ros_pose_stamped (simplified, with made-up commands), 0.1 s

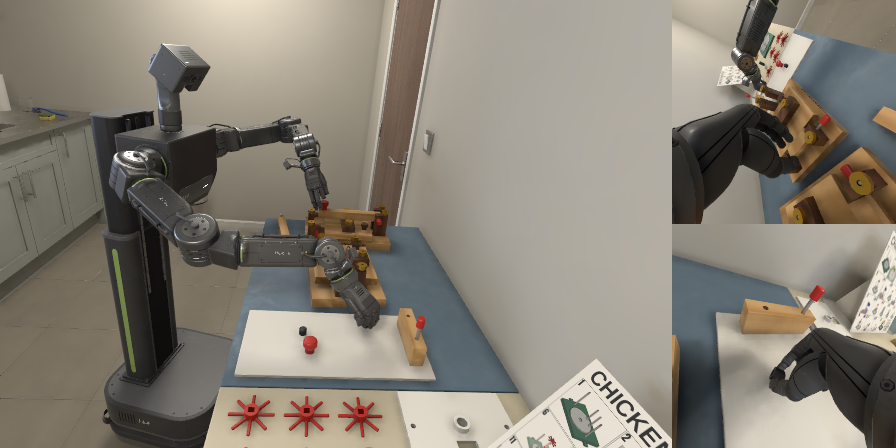R 734 -300 894, 10 18 -98, 88 -48 0, 6, tips 13 25 104, 13 50 105, 5 38 53, -8 34 48, -18 34 44. L 508 80 1023, 33 11 -94, -31 95 0, 19, tips 13 -24 104, 20 -55 106, 5 -55 105, -8 -34 55, -18 -33 50. Base. Camera 754 -1038 1469, -15 90 -41, 98 20 10
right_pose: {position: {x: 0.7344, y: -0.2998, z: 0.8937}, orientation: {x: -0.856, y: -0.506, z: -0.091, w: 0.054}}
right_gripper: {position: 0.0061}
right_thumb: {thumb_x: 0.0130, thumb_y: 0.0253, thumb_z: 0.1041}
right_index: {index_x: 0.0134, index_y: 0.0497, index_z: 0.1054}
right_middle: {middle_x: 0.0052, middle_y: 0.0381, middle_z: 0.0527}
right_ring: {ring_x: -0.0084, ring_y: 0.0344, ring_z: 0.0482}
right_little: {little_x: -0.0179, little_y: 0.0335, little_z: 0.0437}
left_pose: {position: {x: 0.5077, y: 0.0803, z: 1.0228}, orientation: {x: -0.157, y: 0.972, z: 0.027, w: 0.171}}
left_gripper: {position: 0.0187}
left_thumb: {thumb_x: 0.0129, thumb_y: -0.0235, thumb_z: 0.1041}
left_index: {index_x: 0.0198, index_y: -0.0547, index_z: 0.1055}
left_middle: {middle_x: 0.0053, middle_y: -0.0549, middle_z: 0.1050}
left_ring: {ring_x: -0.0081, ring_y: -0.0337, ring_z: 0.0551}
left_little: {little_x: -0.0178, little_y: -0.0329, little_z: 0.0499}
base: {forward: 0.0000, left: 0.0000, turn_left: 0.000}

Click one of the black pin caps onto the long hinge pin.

right_pose: {position: {x: 0.7345, y: -0.3002, z: 0.9427}, orientation: {x: -0.856, y: -0.506, z: -0.091, w: 0.053}}
right_gripper: {position: 0.0000}
right_thumb: {thumb_x: 0.0147, thumb_y: 0.0382, thumb_z: 0.1002}
right_index: {index_x: 0.0151, index_y: 0.0380, index_z: 0.1009}
right_middle: {middle_x: 0.0052, middle_y: 0.0383, middle_z: 0.0523}
right_ring: {ring_x: -0.0088, ring_y: 0.0340, ring_z: 0.0487}
right_little: {little_x: -0.0175, little_y: 0.0337, little_z: 0.0434}
left_pose: {position: {x: 0.5076, y: 0.0805, z: 1.0229}, orientation: {x: -0.157, y: 0.972, z: 0.027, w: 0.172}}
left_gripper: {position: 0.0186}
left_thumb: {thumb_x: 0.0128, thumb_y: -0.0236, thumb_z: 0.1041}
left_index: {index_x: 0.0198, index_y: -0.0545, index_z: 0.1055}
left_middle: {middle_x: 0.0057, middle_y: -0.0555, middle_z: 0.1052}
left_ring: {ring_x: -0.0082, ring_y: -0.0337, ring_z: 0.0552}
left_little: {little_x: -0.0177, little_y: -0.0330, little_z: 0.0499}
base: {forward: 0.0000, left: 0.0001, turn_left: 0.001}
